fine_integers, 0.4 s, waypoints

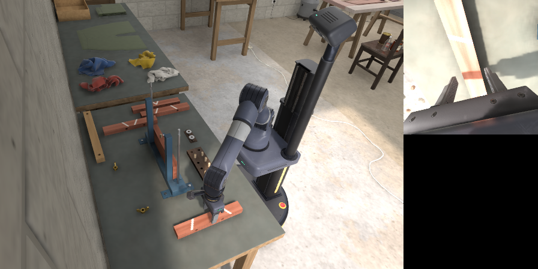R 496 332 820, 0 0 -100, 3 -100 0, 61. Base. Camera 841 846 1789, -35 -66 -67, -91 41 7
49627,33195,81963,-31403,-524,-19,6057,0,0,0

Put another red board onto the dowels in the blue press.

49300,33028,77642,-31413,-385,-11,6057,9,-9,1
